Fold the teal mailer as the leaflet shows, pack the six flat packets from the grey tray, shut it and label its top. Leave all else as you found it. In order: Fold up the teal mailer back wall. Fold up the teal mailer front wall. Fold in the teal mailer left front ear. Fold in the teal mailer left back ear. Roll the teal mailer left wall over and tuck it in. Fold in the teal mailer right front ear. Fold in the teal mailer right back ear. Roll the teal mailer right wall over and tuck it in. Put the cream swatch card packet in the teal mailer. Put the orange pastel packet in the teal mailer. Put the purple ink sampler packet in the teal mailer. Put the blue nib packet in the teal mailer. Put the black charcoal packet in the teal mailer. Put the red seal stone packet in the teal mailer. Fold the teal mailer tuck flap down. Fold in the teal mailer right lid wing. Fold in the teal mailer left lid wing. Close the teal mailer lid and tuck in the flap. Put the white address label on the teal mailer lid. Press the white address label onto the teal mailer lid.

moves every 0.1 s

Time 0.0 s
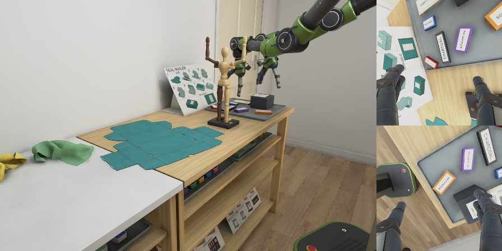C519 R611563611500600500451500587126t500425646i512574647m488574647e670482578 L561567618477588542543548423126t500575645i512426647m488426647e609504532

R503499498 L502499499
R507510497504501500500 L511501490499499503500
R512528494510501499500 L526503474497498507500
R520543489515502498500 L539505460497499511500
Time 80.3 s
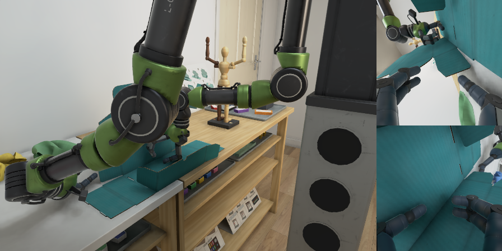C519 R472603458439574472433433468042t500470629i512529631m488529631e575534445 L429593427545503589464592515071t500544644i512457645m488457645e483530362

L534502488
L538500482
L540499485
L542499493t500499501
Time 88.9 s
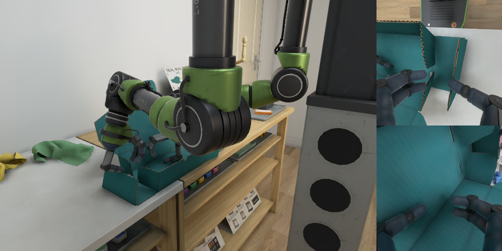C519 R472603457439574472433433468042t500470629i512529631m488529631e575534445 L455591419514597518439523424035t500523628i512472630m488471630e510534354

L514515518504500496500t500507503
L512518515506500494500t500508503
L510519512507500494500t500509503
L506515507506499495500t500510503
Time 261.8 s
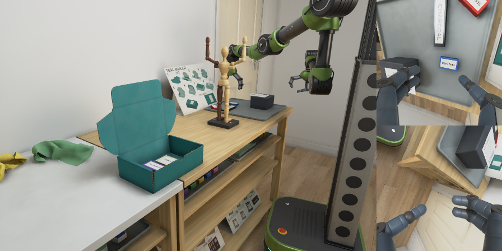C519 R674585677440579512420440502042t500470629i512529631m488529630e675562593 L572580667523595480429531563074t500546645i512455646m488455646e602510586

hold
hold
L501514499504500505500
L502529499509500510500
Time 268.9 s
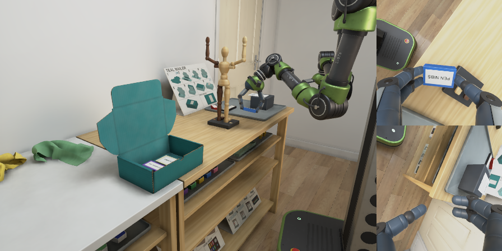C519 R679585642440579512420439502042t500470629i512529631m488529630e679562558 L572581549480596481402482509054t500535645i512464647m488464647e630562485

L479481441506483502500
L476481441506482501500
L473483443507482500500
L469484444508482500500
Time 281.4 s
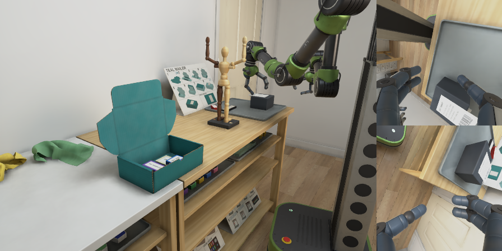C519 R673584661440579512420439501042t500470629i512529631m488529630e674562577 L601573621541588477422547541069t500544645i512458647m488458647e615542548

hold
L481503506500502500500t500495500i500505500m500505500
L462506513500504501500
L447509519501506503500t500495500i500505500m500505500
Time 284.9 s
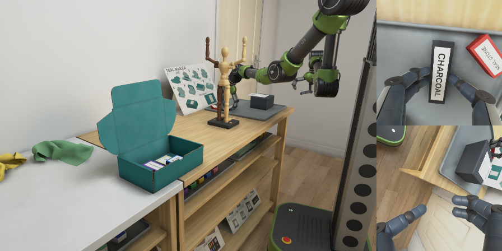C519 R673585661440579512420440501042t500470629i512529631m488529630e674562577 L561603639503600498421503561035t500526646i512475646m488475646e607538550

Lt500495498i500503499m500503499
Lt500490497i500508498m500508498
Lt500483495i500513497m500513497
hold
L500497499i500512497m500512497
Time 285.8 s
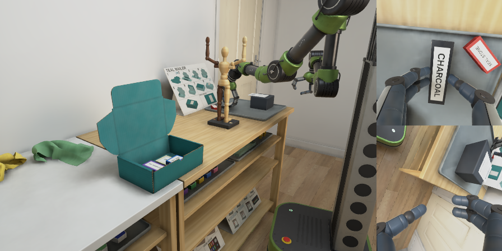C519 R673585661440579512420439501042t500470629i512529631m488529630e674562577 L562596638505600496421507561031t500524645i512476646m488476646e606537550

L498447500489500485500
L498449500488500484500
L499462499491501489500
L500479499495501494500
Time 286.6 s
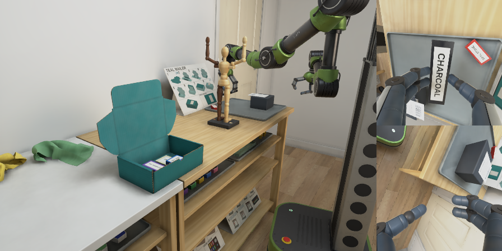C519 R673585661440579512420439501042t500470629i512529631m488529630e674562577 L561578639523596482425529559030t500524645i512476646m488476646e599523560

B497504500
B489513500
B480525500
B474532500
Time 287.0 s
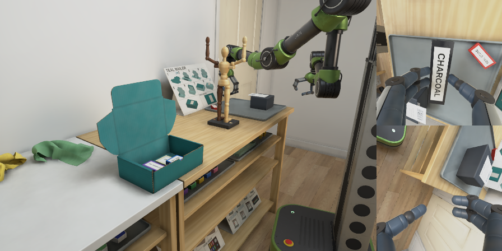C519 R675585656440579511420440502042t500470629i512529631m488529630e676562570 L563579633523595481425530559030t500524645i512476646m488476646e601524553

B473532500
B480524501
B491511501
hold
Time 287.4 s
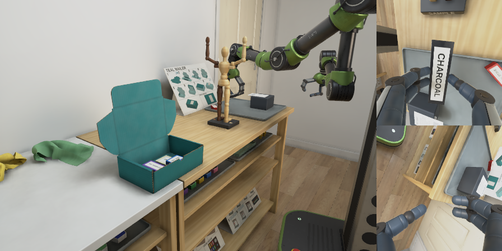C519 R679583639440579512421439501042t500470629i512529631m488529630e679562557 L567577616523596483425528559030t500524645i512476646m488476646e604523540

hold
hold
hold
hold
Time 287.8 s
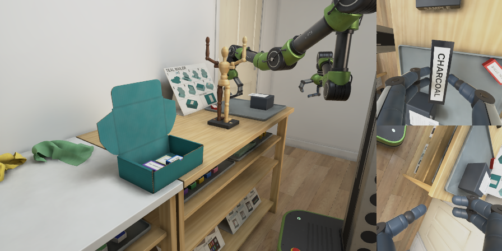C519 R678585644440579511420440502042t500470629i512529631m488529630e679562558 L566579621523595481425530559030t500524645i512476646m488476646e604523541

hold
hold
hold
hold
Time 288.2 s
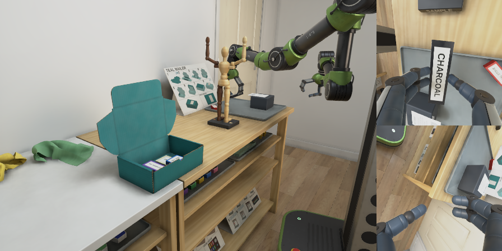C519 R678585642440579512420440501042t500470629i512529631m488529630e679562558 L566578619523596482425529559030t500524645i512476646m488476646e604523541

L501499499
hold
hold
L510513485500499506500
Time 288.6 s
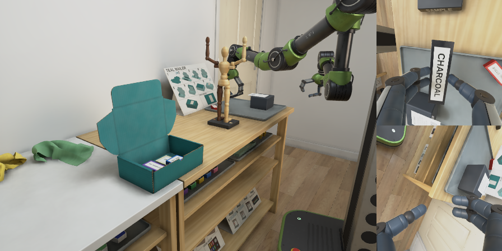C519 R678585642440579512420439501042t500470629i512529631m488529630e679562558 L566578619523596482425529559030t500524645i512476646m488476646e604524541

L519527471500497513500
L525535455500496518500
L524530445501494519500
L519521438502493518500
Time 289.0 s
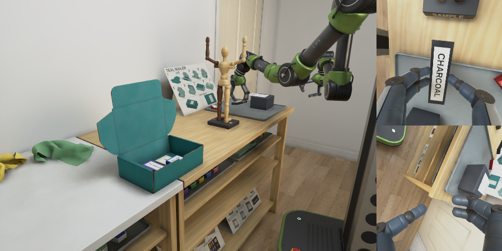C519 R678585642440579511420440501042t500470629i512529631m488529630e679562558 L571587610510598483419518556030t500524645i512476646m488476646e615542527

L514513434502492516500
L508505433502491514500
L504499432502490513500
L500493432502489511500
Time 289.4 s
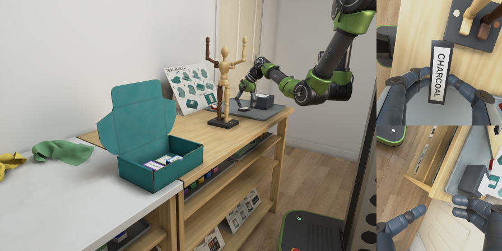C519 R678585642440579511420440501042t500470629i512529631m488529630e679562558 L576591586491599486412499547030t500524645i512476646m488476646e624556506

L497489432502489510500
L494485433501488508500
L491483434501487507500
L489482435501486505500
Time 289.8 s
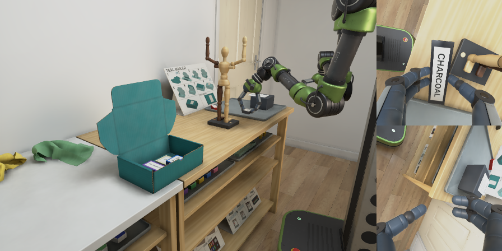C519 R678585642440579512420439501042t500470629i512529631m488529630e679562558 L574586563483598487407488535030t500524645i512476646m488476646e630562488

L487481436501485504500
L486481436500484503500
L484482437500483502500
L481483437500482500500
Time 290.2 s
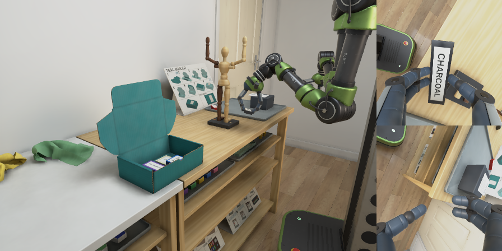C519 R678585642440579511420439501042t500470629i512529631m488529630e679562558 L569580542481597486403484517030t500524645i512476646m488476646e634563477

L477485438501481498500
L472487439501480496500
L467490441501479495500
L461494444501479493500
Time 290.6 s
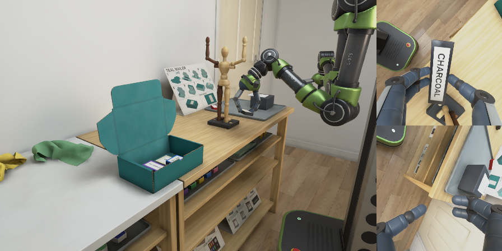C519 R678585642440579512420439501042t500470629i512529631m488529630e679562558 L562576523487598484401487498030t500524645i512476646m488476646e635563474

L456497448502479493500
L451500451502481492500
L448502453503482492500
L446502455504484493500
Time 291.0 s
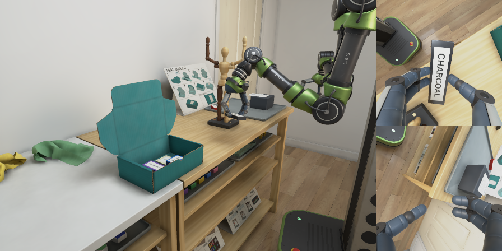C519 R678585642440579512420439501042t500470629i512529631m488529630e679562558 L548575506500599485403496474030t500524645i512476646m488476646e626562478

L445503456504485493500
L445502457504487494500
L446502456504488495500
L446501456505488496500
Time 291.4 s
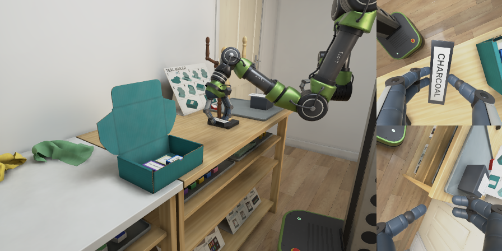C519 R678585642440579512420439501042t500470629i512529631m488529630e679562558 L530577492511599491409506458030t500524645i512476646m488476646e610559480

L447501455505488496500
L449500454506489497500
L450500453505489497500
L452500452505489498500t500487496i500513496m500513496
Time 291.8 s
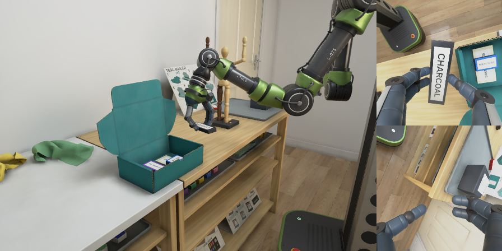C519 R678585642440579512420439501042t500470629i512529631m488529630e679562558 L510578475517598500417515446030t500524645i512476646m488476646e594553476

L452499451505489498500
L454499450506489499500
L454499449506489500500
L455499449505488500500
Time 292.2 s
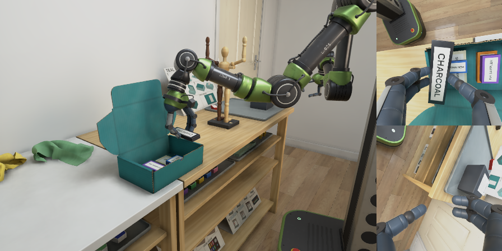C519 R678584642440579512420439501042t500470629i512529631m488529630e679562558 L494578459520598510426521437030t500524645i512476646m488476646e579543469

L455500449505487500500
L455501450505486501500
L457503454504486501500
L470502468503489502500
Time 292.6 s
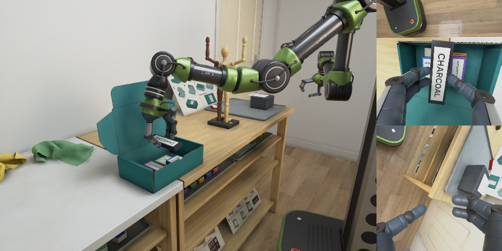C519 R678584642440579512420439501042t500470629i512529631m488529630e679562558 L480579444519597518435526428030t500524645i512476646m488476646e564527459

L485500483
hold
hold
hold
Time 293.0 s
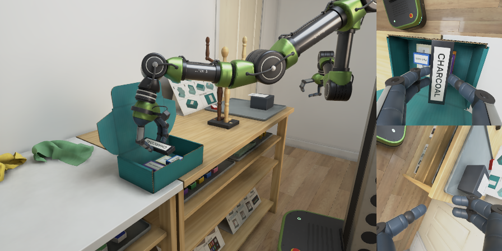C519 R678584641440579512420440501042t500470629i512529631m488529630e679562558 L474579438516596521440526424030t500524645i512476646m488476646e560522456

hold
hold
L501499501
L502499502
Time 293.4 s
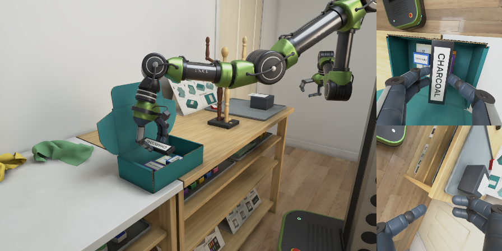C519 R678584642440579512420440501042t500470629i512529631m488529630e679562558 L474579438516597521440526424030t500524645i512476646m488476646e560522456

hold
L502498502
L502498501
hold
hold
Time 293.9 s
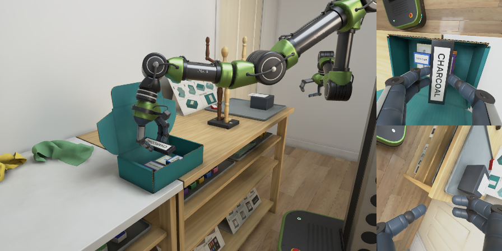C519 R678584642440579512420440501042t500470629i512529631m488529630e679562558 L474579438516597521440526424030t500524645i512476646m488476646e561523457

L497508504495500503500
L494518508490500507500
L494528510487501510500
L497532508487501511500
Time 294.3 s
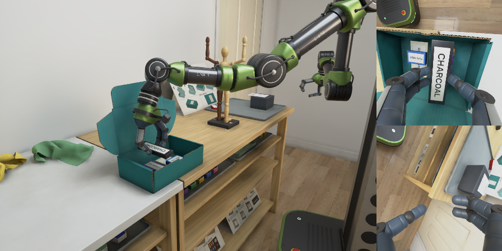C519 R678584641440579512420440501042t500470629i512529631m488529630e679562558 L472584440510599512439516423030t500524645i512476646m488476646e563526460

L500529504490500509500
L501524502
L501518500497500503500
L501515500
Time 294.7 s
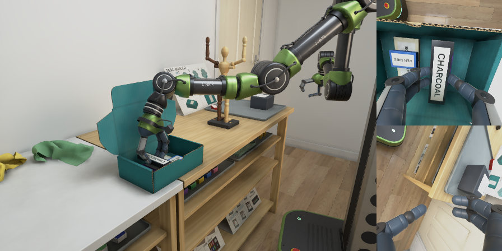C519 R678584642440579512420440501042t500470629i512529631m488529630e679562558 L471594441502600504438504422030t500524645i512476646m488476646e567532463

L501509500
hold
hold
hold
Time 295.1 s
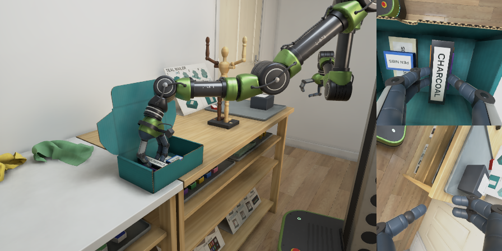C519 R678584642440579512420440501042t500470629i512529631m488529630e679562558 L471596440502600503438503422030t500524645i512476646m488476646e567532463

hold
Lt500493498i500506498m500506498
Lt500501500i500500501m500500501
Lt500501500i500499500m500499500
Lt500502500i500497500m500497500
Lt500503500i500496500m500496500
Lt500506500i500494500m500494500
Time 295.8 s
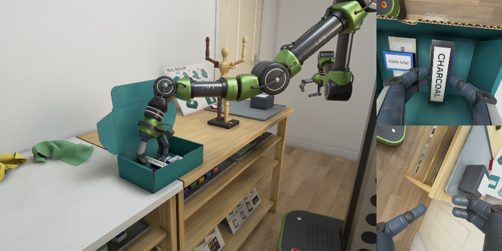C519 R678584642440579512420440501042t500470629i512529631m488529630e679562558 L471596440502600503438503422037t500527645i512473646m488473646e567532463

Lt500506500i500495500
Li500496500
hold
Lm500499500
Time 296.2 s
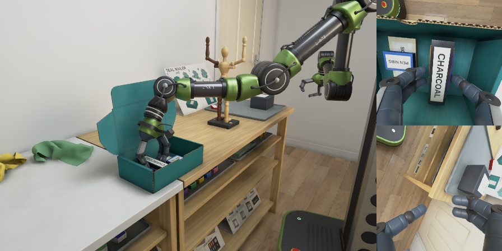C519 R678584642440579512420440501042t500470629i512529631m488529630e679562558 L471596440502600503438503422047t500533645i512468646m488469646e567532463

L501491500500500499500
L501477500501500499500
L501469500504500497500
L502470498508500494500
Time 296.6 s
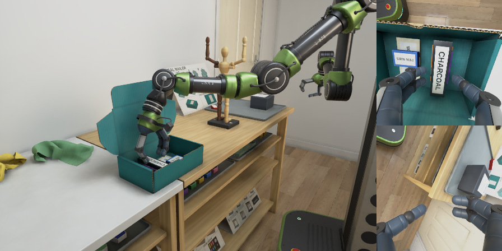C519 R678584642440579512420440501042t500470629i512529631m488529630e679562558 L471590441504600505438507422048t500533645i512468646m488468646e567531463

L504472496512500491500
L508471492513500489500
L518472499511501489500
L531477513505503489500
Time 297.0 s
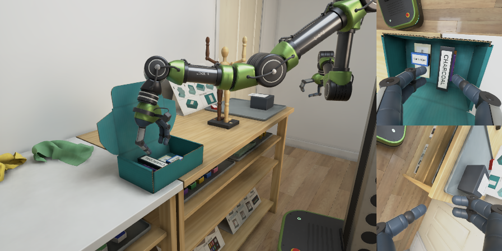C519 R678584641440579512420440501042t500470629i512529631m488529630e679562558 L475581439516597518439524424048t500533645i512468646m488468646e562525458

L543484529500506489500
L549490539498507490500
L551493541498508492500
L552496542499509494500
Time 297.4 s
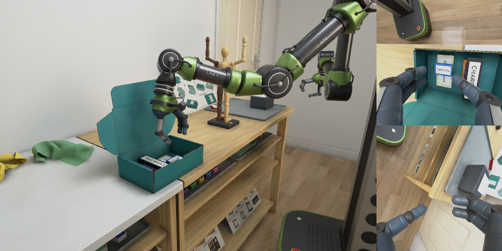C519 R678584642440579512420440501042t500470629i512529631m488529630e679562558 L489577450526595516437529428048t500533645i512468646m488468646e570535464

L552498541500509496500
L552499541501510497500
L552500541502511498500
L552501541503511499500
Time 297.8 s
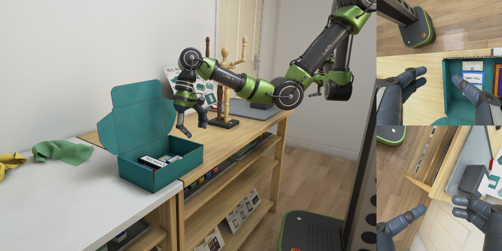C519 R678584642440579512420440501042t500470629i512529631m488529630e679562558 L508577465531594512429532437048t500533645i512468646m488468646e583546470

L553501540503512500500
L553501540504512500500
L553501540504513501500
L552501540504514502500
